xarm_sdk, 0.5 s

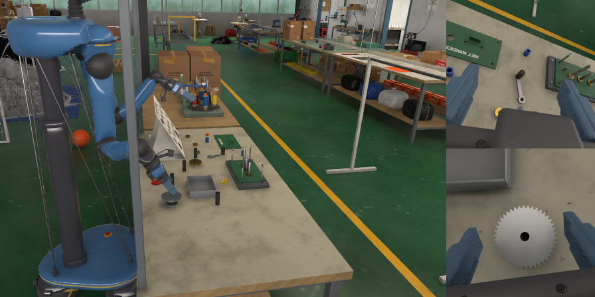R 278 -519 885, 54 -6 -84, -12 -99 0, 94. L 580 4 1108, 77 -33 -54, -22 -94 25, 94. Base. Camera -159 -1866 1621, 42 83 -37, 90 -44 3
right.set_servo_cartesian([278.0, -519.4, 884.9, -179.9, -33.2, -7.0])
right.set_gripper_position(850)
left.set_servo_cartesian([580.4, 4.1, 1108.5, 155.2, -53.3, 7.1])
left.set_gripper_position(850)
base.move(0.0, 0.0, 0.0)

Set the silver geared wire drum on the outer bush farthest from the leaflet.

right.set_servo_cartesian([276.5, -519.9, 874.0, -180.1, -33.0, -7.1])
left.set_servo_cartesian([580.6, 4.2, 1108.4, 155.2, -53.3, 7.2])
base.move(0.1, -0.2, 0.0)
